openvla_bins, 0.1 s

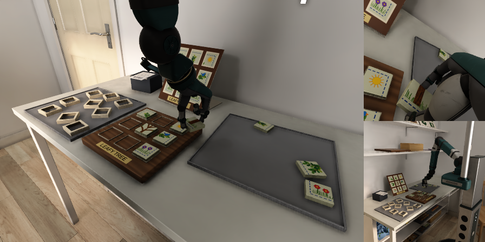R 32 0 522, -7 86 51, 84 -23 50, 30, tips 15 15 124, 15 76 125, 7 43 68. Camera 351, 2 -87 -50

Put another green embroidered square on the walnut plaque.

101 132 127 126 116 121 41 128 128 128 128 128 128 128 128 128
